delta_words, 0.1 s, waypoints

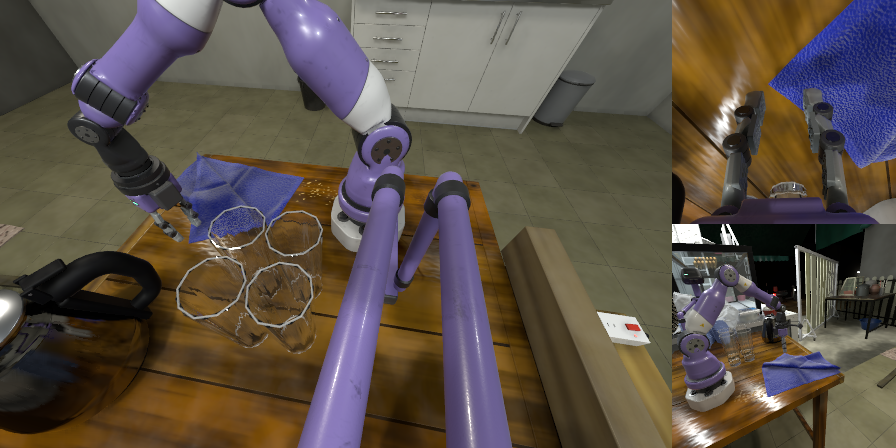R -288 360 282, 1 100 2, 49 -2 87, 30. Camera 400, 0 78 63, 100 0 0

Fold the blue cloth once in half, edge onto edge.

R right 3 down 22 tipaway 1
